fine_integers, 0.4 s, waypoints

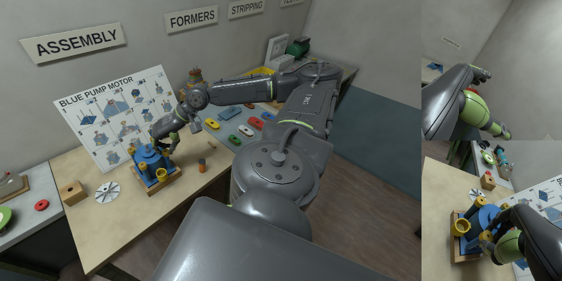R 366 -389 960, 7 4 -100, 82 56 8, 2, tips 24 35 122, 23 67 125, 5 38 110, -10 43 56, -22 42 51. L 432 333 1412, 95 -26 -16, -30 -91 -29, 96, tips 15 12 123, 21 -106 124, 4 -106 125, -13 -107 122, -28 -104 102. Base. Head -65 45. Camera 54 -77 1427, 30 -63 -71, -91 -43 0
36637,-38918,96034,14415,27366,1072,233,2432,3547,12223,2289,6748,12533,466,3813,11022,-995,4306,5591,-2175,4163,5100,43157,33314,141216,-22791,6683,-20261,9600,1503,1196,12309,2111,-10564,12424,399,-10617,12530,-1256,-10691,12154,-2815,-10436,10223,0,0,0,-11314,7917

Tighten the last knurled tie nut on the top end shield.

36829,-38386,96034,14431,27387,1087,16,3302,7917,9196,1977,3500,11030,436,3761,10977,-990,4258,5605,-2110,4084,5164,43434,33665,141016,-22800,6672,-20267,9600,1500,1195,12310,2111,-10562,12425,399,-10616,12531,-1257,-10692,12153,-2816,-10435,10223,15,45,29,-11309,7918
